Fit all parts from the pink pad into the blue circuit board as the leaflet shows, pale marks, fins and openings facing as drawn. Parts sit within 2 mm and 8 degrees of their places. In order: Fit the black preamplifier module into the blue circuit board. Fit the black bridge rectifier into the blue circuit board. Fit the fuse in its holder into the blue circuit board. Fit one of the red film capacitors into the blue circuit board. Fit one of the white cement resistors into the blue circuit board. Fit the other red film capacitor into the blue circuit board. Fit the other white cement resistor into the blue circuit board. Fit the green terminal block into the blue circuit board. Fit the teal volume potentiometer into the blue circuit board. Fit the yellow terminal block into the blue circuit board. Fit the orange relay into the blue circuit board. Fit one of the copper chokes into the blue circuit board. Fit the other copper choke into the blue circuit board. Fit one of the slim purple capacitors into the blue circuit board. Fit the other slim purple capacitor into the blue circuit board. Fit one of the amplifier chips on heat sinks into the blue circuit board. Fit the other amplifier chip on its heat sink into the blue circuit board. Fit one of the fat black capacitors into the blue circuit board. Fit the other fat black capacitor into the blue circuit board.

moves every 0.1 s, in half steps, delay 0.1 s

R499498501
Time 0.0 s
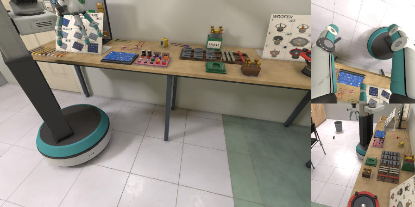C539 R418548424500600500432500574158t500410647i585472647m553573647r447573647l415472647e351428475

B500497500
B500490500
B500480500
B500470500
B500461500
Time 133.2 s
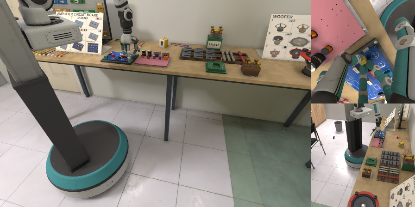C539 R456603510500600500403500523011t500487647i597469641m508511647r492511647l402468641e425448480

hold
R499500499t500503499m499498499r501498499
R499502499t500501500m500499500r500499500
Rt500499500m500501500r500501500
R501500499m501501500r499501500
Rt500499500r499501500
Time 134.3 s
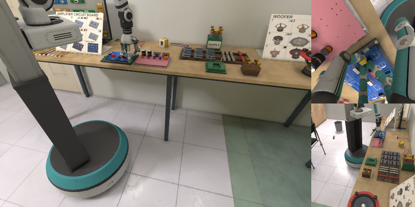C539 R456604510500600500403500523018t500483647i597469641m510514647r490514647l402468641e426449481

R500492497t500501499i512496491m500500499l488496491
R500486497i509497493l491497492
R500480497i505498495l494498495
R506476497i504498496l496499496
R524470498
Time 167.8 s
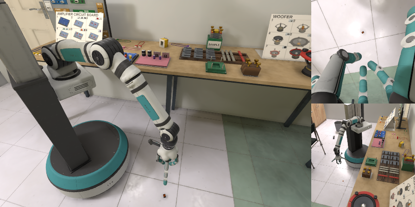C539 R517694360500600500598500518023t500481646i613463629m511515647r489516647l388463630e455559394

R500544500e500546500
R497538500e500540500
R497536500e500538500
R499536501e500538500
R500536500e500538500
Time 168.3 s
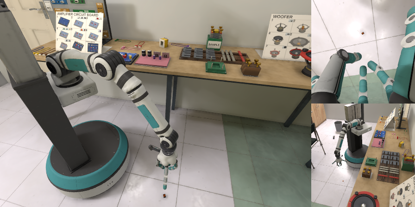C539 R517707360500600500598500518023t500481646i613463629m511515647r489516647l388463630e455570394

R500530500e500534500
R500530500e500534500
R499530501e499532501
R499536501e500538500
R497534500e500536500
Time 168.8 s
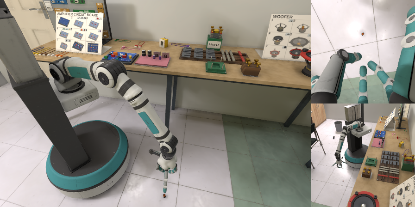C539 R517715360500600500598500518023t500481646i613463629m511515647r489516647l388463630e455580394

R499534499e500536500
R500532500e499534501
R500534500e497536500
R499538501e500540500
R499536501e500538500
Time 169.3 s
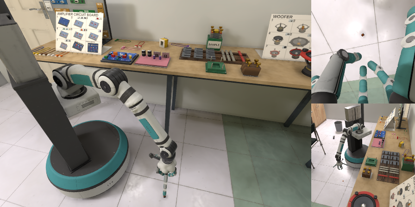C539 R517725360500600500598500518023t500481646i613463629m511515647r489516647l388463630e455590394

R500532500e500536500
R500534500e499536501
R500536500e499538501
R499538501e500540500
R500538500e500540500
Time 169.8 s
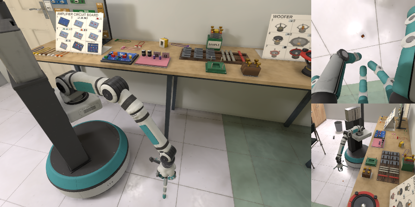C539 R517735360500600500598500518023t500481646i613463629m511515647r489516647l388463630e455600394

R500534500e500536500
R499530499e499532501
R497532500e499534499
R499534501e500536500
R500530500e500534500
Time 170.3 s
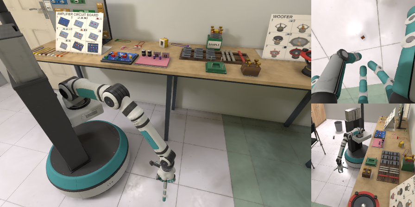C539 R517746360500600500598500518023t500481646i613463629m511515647r489516647l388463630e455609394

R500532500e499536499
R500538500e500540500
R500534500e500538500
R500534500e500538500
R499536501e500538500
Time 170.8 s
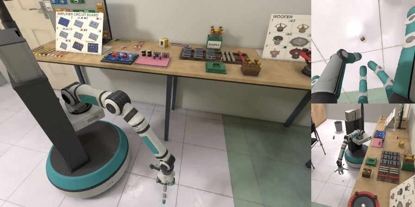C539 R517754360500600500598500518023t500481646i613463629m511515647r489516647l388463630e455619394

R499534501e500536500
R500534500e500538500
R500536500e500540500
R500536500e500540500
R500538500e500540500
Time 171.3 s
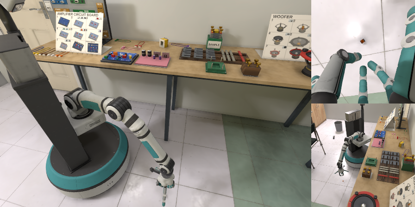C539 R517766360500600500598500518023t500481646i613463629m511515647r489516647l388463630e455630394

R500536500e500538500
R500534500e500536500
R499532499e500534500
R497530500e500532500
R499530501e500532500
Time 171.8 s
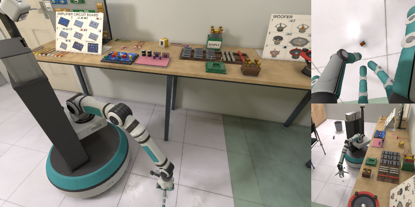C539 R517774359500600500598500518023t500481646i613463629m511515647r489516647l388463630e455639394

R500530500e499532501
R500528500e499532501
R500524500e497530500
R500518500e499522501
R500512500e500514500
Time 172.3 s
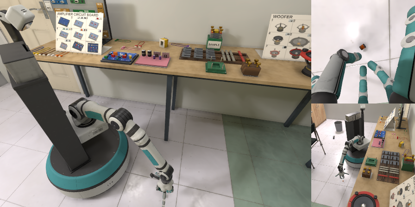C539 R517783360500600500598500518023t500481646i613463629m511515647r489516647l388463630e455647394

Re500508500
R500502500
hold
hold
hold
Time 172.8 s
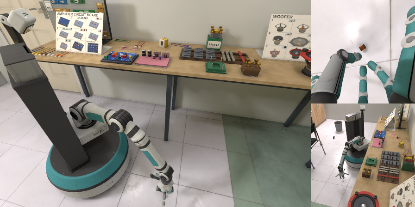C539 R517783360500600500598500518023t500481646i613463629m511515647r489516647l388463630e455648394

R499512501500494500500
R499524504500484500500
R497540509500476500500
R496550510499470499500
R493552510499468499500
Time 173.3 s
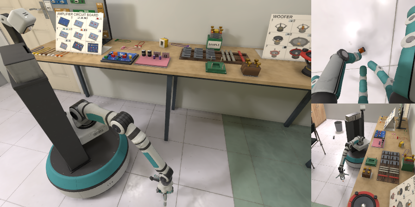C539 R516792361500600500594500534023t500481646i613463629m511515647r489516647l388463630e456654394

R495544509501472499500
R497530506501482499500
R499516501500490500500
R500504500
hold
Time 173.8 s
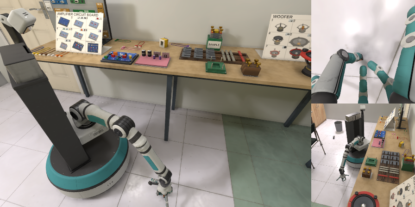C539 R515799362500600500588500548023t500481646i613463629m511515647r489516647l388463630e457660394

hold
R500502500
R503506500500498500500
R503508500
R501508499
R500510500
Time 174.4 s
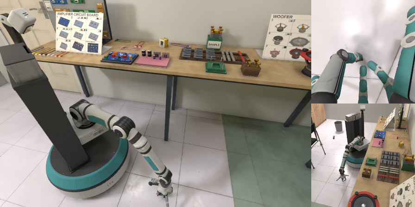C539 R516801362500600501587500549023t500481646i613463629m511515647r489516647l388463630e457662394

R500510500
R500510500
R500510500
R500510500
R500506500
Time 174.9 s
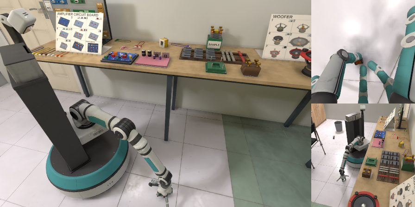C539 R516804362500600501587500549023t500481646i613463629m511515647r489516647l388463630e457665394

R500504500
R500502500
R500502500
R500502500
R500502500
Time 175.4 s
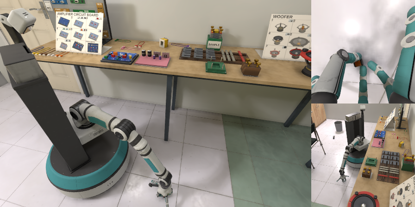C539 R516805362500600500587500549023t500481646i613463629m511515647r489516647l388463630e457666394

R500502500
R500502500
R500502500
R500502500
R499504501m500501500
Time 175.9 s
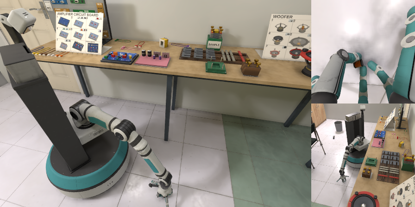C539 R516806362500600501587500549023t500481646i613463629m511516646r489516646l388463630e457667394

R500498500
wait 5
R497500500499500499500t500501500m499499500r501499500
Rt500504500m497496500r502496500
hold
Rt500504500r502496500
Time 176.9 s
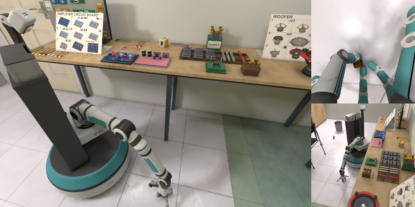C539 R516806362500600500587500549018t500483646i613463629m510515647r490514647l388463630e457666394

Rt500502499i499500502m499497499r502498499
Rt500503498i495501504m499498498r502497498l503501503
Rt500505498i494502505m498497498r503495498l505502505
Ri494502506l506502505
Rt500504499i498501502r502495498l505502504
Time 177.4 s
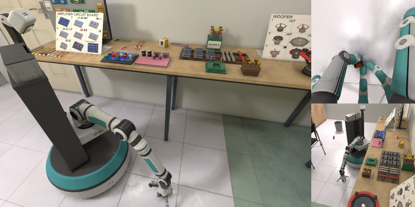C539 R516806362501600500587500549014t500485646i606465635m508511645r491514647l391464632e457666394

R499496501l504501503
R499490501i499500500l505502504
R500478500l505502504
R501470499
R501468499i496502503
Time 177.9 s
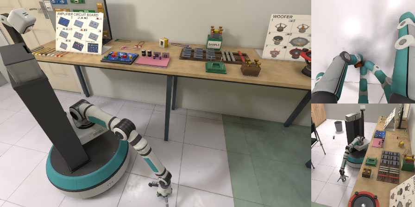C539 R516802362500600500587500549013t500485647i604466636m507510645r491514647l399467639e457663394

R499474501i494502504
R500482500
hold
hold
hold
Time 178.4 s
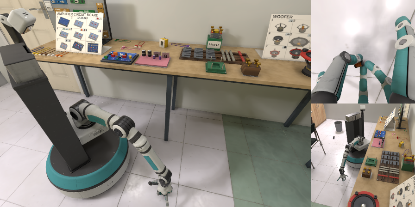C539 R516799362500600500587500549013t500485647i598468640m507510645r491514647l399468639e457659394

hold
hold
R501498499
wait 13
R500496500
R500492500e499494499
R500484500r502494497
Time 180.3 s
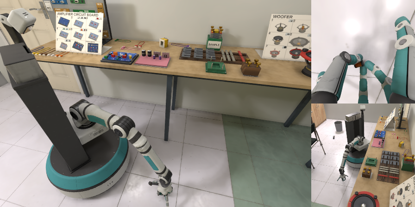C539 R516798362500600500587500549013t500485647i598468640m507510645r491514647l399468639e457659394

R500478500e500480500
R500472500e501476501
R500466500e500468500
R499462501e500464500
R500454500e500456500
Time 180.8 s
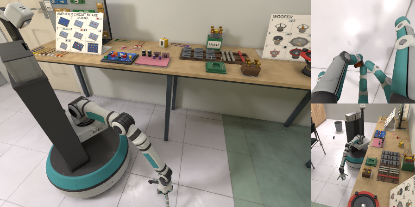C539 R516789362500600500587500549013t500485647i598468640m507510645r491513647l399468639e457651394

R500450500e500452500
R500444500e500446500
R500444500e500448500
R500448500e500452500
R500452500e500454500
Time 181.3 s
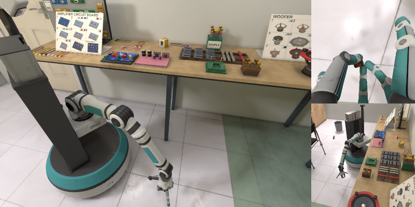C539 R516777362500600500587500549013t500485647i598468640m507510645r491513647l399468639e457637394

R500452500e500454500
R500452500e500456500
R500454500e500456500
R499454501e500456500
R499452501e500454500
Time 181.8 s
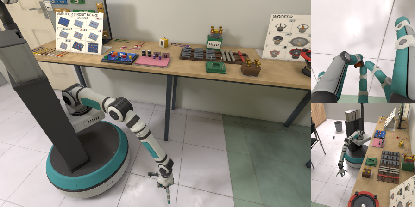C539 R516764362500600500587500549013t500485647i598468640m507510645r491513647l399468639e457625394

R500452500e500454500
R500452500e500456500
R499454499e500458500
R499458499e500460500
R500458500e500462500
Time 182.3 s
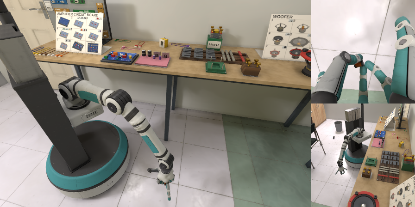C539 R516752362500600500587500549013t500485647i598468640m507510645r491513647l399468639e457613394

R500462500e500464500
R499458501e500460500
R500452500e500456500
R500454500e500456500
R500454500e500458500
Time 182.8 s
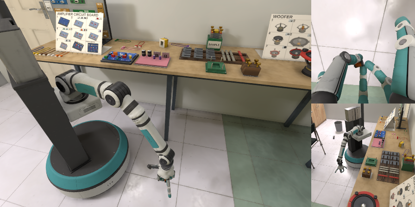C539 R516741362500600500587500549013t500485647i598468640m507510645r491513647l399468639e457602394

R499456501e500458500
R500454500e500458500
R499454501e500458500
R500460500e500462500
R500460500e500462500
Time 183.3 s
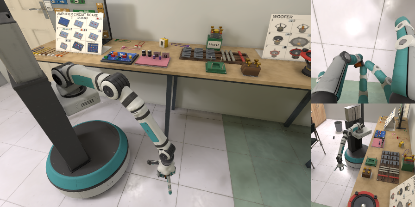C539 R516729362500600500587500549013t500485647i598468640m507510645r491513647l399468639e457591394

R499454499e500456500
R497452500e499454499
R499456501e500460500
R500462500e500466500
R500460500e500464500
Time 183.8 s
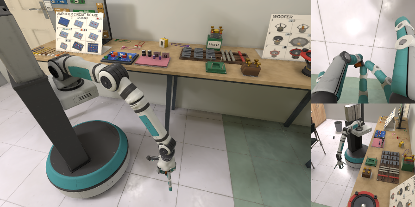C539 R516719362500600500587500549013t500485647i598468640m507510645r491513647l399468639e457580394

R500460500e500462500
R499456501e500458500
R499452501e500456500
R500460500e500462500
R500462500e500464500
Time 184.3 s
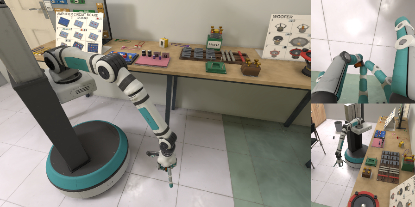C539 R516707362500600500587500549013t500485647i598468640m507510645r491513647l399468639e457569394

R497462500r501494497e500462497
R497464500e499464499
R499472501e500474500
R500478500e500482500
R500484500
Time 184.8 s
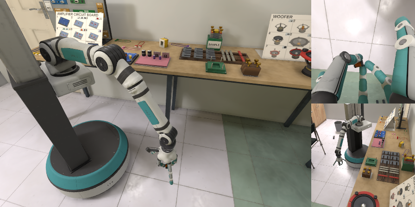C539 R516700362500600500587500549013t500485647i598468640m507510645r490513647l399468639e457561394

hold
R499494501
hold
hold
hold
R499496499e500498500
